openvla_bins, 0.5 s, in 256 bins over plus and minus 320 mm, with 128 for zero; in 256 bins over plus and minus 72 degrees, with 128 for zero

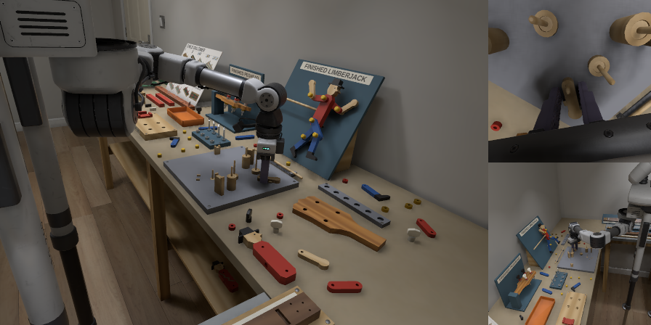R 57 38 889, -5 90 42, 12 -42 90, 25. Base. Camera 440, 5 -90 -43

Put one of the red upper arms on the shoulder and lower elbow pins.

139 107 113 128 136 132 59 128 128 128
